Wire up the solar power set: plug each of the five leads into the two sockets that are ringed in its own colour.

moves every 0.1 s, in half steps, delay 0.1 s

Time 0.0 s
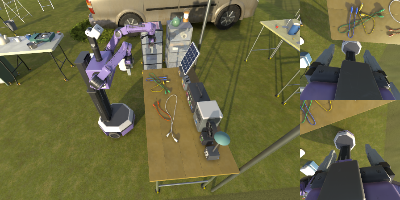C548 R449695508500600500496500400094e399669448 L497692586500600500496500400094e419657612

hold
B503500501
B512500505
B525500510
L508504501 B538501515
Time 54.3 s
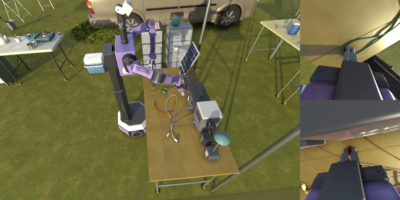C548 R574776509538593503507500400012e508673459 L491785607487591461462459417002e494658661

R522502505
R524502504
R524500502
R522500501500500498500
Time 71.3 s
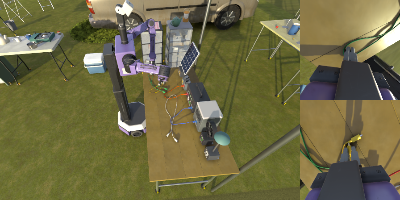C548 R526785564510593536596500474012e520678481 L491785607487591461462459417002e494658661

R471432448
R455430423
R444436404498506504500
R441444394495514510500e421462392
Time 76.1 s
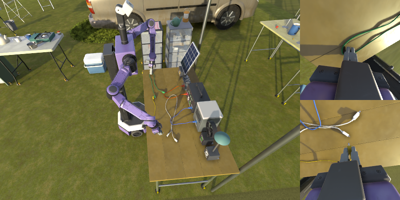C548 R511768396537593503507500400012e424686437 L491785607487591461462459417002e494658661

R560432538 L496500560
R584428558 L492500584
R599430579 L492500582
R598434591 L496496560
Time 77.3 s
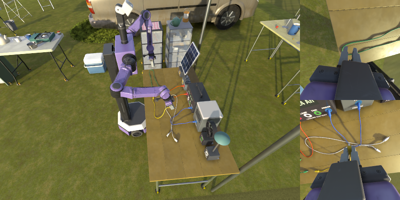C548 R538742447537593502507499400012e436678433 L503768625521596480484483403016e487631643

R510476649 L554478508526468474500
R510474651 L536486506517478483500
R508480649 L520492503511490491500
R508486649 L510498503504496496500
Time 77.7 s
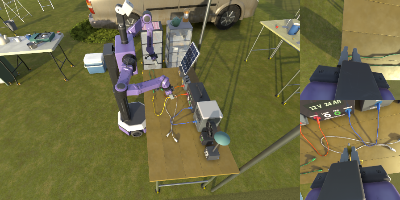C548 R540738473537593502507500400012e448677432 L512764627537593499501499400016e488629622

R506494649
R504500651
R502508650
R500514650e643514544 L498500500
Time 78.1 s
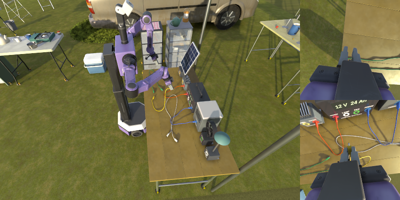C548 R540737495537593502507499400012e464678433 L513764627538593501502500400016e488629621

R500516648
R498518648
R498516648
R498518650e631510609
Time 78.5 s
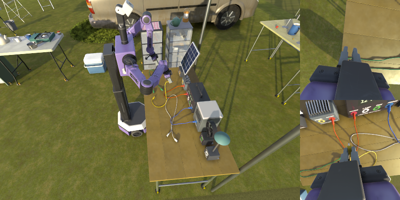C548 R540740521537593502507499400012e490680442 L513764627538593501502500400016e487629621

R500518650e618514622
R502522648e601518629
R508528645e585518636 L500500500
R516538641e567524633
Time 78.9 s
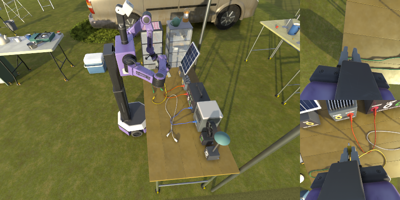C548 R540743547537593502507499400012e511682463 L513764627538593501502500400016e487629621

R531552632e549534630
R546564623e532544620
R559578610
R567584601
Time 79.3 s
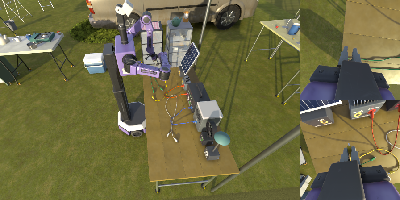C548 R546753573537593501507499400012e522689492 L513764627538593501502500400016e488629621

R574590593
R576588587e489554605
R573576573e482550593
R566562557
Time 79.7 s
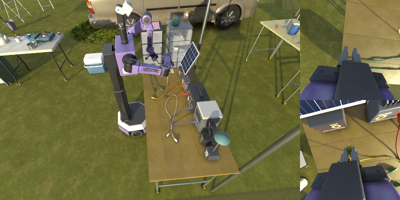C548 R558768590537593501507499400012e521698512 L513764627538593501502500400016e487629621

R554544536
R541530519
R526516506
hold
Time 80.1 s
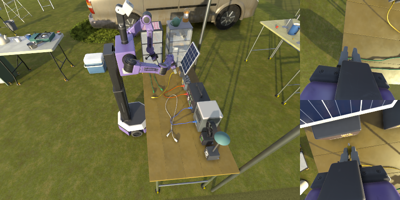C548 R566775597537593502507499400012e518701520 L513764627538593501502500400016e488629621

hold
hold
hold
R510500501
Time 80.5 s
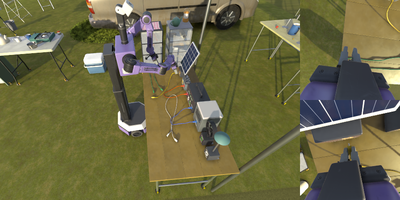C548 R567776597537593502507500400012e518701520 L513764627538593501502500400016e488629621

R518500501
R524500502
R524498502
R524498502500500498500
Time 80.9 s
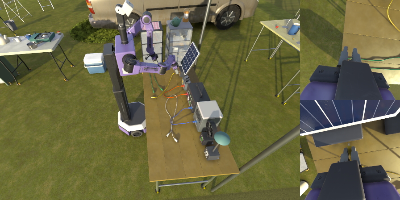C548 R571776597537593502507500400012e518701522 L513764627538593501502500400016e488629621

R524500502500500496500
R530500500
R538500501
R546500501e493504514
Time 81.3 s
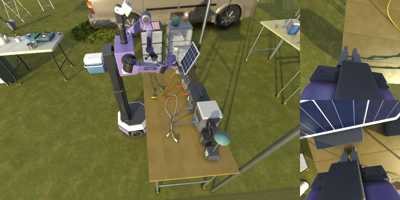C548 R571776597536593502507500400012e517701524 L512763627538592501502500400016e488629621

R550500501
R536500500
R518500499502498494500
R508500499
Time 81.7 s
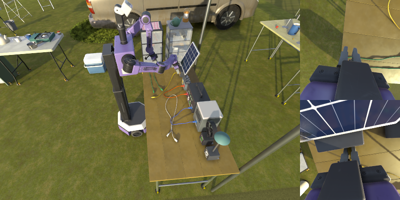C548 R573776597535593502507500400012e516702526 L512763627538592501502500400016e487629621

R498500498
R498500500
R498500500
hold
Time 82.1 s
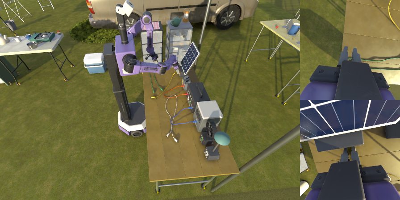C548 R573776597537593503508500400012e518701523 L513764627538593501502500400016e488629621

hold
hold
R498500500500500500512
hold
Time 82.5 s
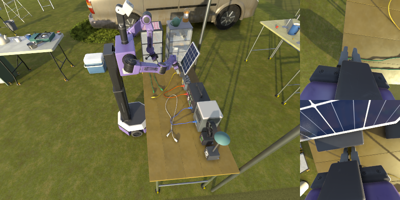C548 R573776597538593503508500400016e518701523 L513764627538593501502500400016e488629621

hold
hold
R498496498
R486474495500496500500
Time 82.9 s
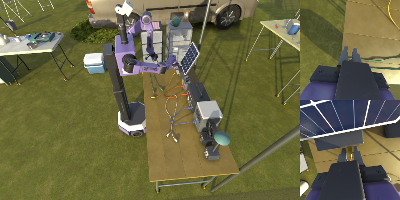C548 R573776597538593503508500400024e518701523 L513764627538593501502500400016e488629621

R473452488500488500500e517482453
R454446469500464500500e522482411
R441456450500440500500e518484381
R434470435500424500500e509486364
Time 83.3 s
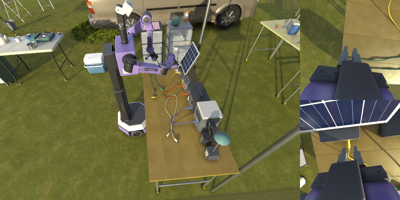C548 R567769594537592508520500402024e520699516 L513764627538593501502500400016e488629621

R431482429500418500500e497490365
R429492427498416502500e485494371
R427496427498414502500e476494378
R427496427498414502500e468496386
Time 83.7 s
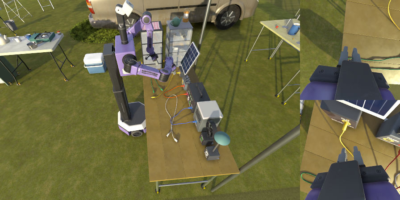C548 R556766582530593524563500423024e520697492 L513764627538593501502500400016e488629621

R425498425500414500500
R425498423500416500500
R425500421500416502500
R425498421500414502500e452488415
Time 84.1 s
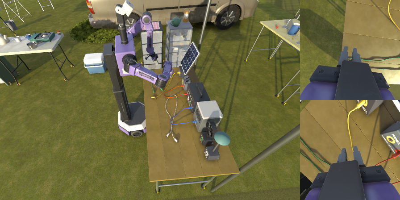C548 R541765567512593536595499469024e513694469 L513764627538593501502500400016e488629621

R425500421500414502500e451492425
R423500419500414502500e450492432
R425498417500414500500e452488441
R424498415500414500500e453486447
